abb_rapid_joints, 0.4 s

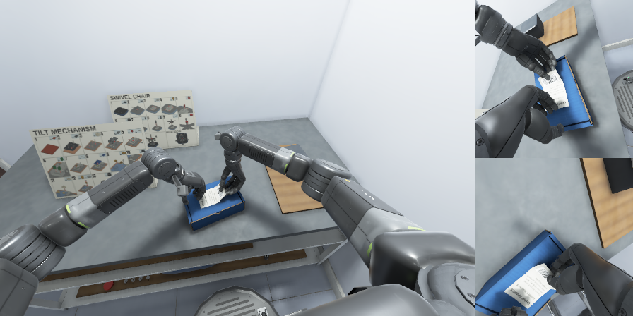R joints 60 18 -65 66 70 -96 112, 482 -65 853, -38 63 -68, 12 -70 -71, 0, tips 15 39 124, 20 51 124, 5 50 126, -13 47 122, -28 49 109. L joints 57 27 -68 92 63 -74 -7, 452 55 873, -12 24 -96, -42 87 26, 30, tips 15 -24 125, 21 -70 125, 4 -70 125, -12 -70 122, -28 -72 109. Torso joints 348. Base. Head -14 45. Camera 77 -20 1442, 68 -17 -71, -24 -97 0
T_ROB_R: MoveAbsJ [59.9,18.2,-65.5,66.3,70.3,-96.5,112.3], vmax, fine, tool0;
T_ROB_R: g_MoveTo 0.0;
T_ROB_R: Set_thumb [14.8,39.3,123.9];
T_ROB_R: Set_index [20.0,50.7,124.3];
T_ROB_R: Set_middle [4.6,49.8,125.7];
T_ROB_R: Set_ring [-13.0,46.5,121.7];
T_ROB_R: Set_little [-27.8,49.4,109.1];
T_ROB_L: MoveAbsJ [57.2,26.6,-68.1,91.9,63.2,-74.1,-6.6], vmax, fine, tool0;
T_ROB_L: g_MoveTo 30.2;
T_ROB_L: Set_thumb [15.3,-24.5,124.6];
T_ROB_L: Set_index [20.8,-69.7,125.4];
T_ROB_L: Set_middle [4.2,-69.7,125.5];
T_ROB_L: Set_ring [-12.1,-70.1,121.9];
T_ROB_L: Set_little [-27.6,-72.0,109.1];
Set_torso [348.0];
Set_base [0.0,0.0,0.0];
Set_head [-14.0,44.9];

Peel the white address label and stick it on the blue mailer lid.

T_ROB_R: MoveAbsJ [59.8,18.1,-65.5,66.1,70.2,-96.4,112.2], vmax, fine, tool0;
T_ROB_R: Set_thumb [15.9,50.7,119.2];
T_ROB_R: Set_index [19.8,44.0,121.5];
T_ROB_R: Set_middle [4.8,46.3,124.1];
T_ROB_L: MoveAbsJ [55.6,24.0,-69.3,88.4,61.0,-71.6,-7.2], vmax, fine, tool0;
T_ROB_L: g_MoveTo 29.6;
T_ROB_L: Set_thumb [15.4,-24.5,124.7];
T_ROB_L: Set_index [20.8,-69.7,125.1];
T_ROB_L: Set_middle [4.2,-69.9,125.7];
T_ROB_L: Set_ring [-12.1,-70.0,122.0];
T_ROB_L: Set_little [-27.6,-71.9,109.1];
Set_base [0.0,-0.2,0.0];
